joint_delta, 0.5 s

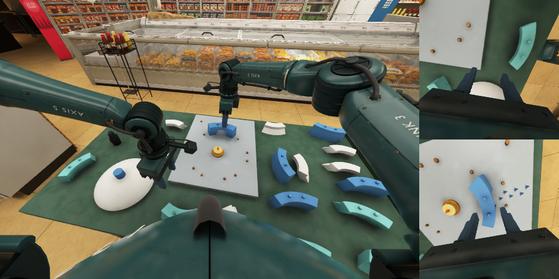R joints 98 6 -113 51 -70 78 -38, 595 -68 101, 0 -1 -100, 98 -20 1, 49. L joints 115 37 -121 129 -83 66 -19, 328 129 99, -1 1 -100, -97 24 1, 54. Torso joints 372. Base. Head 0 46. Camera 110 1 481, 70 0 -72, 0 -100 0

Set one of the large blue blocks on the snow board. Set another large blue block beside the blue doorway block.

R535663481617487489516505 L466277570386549482612500
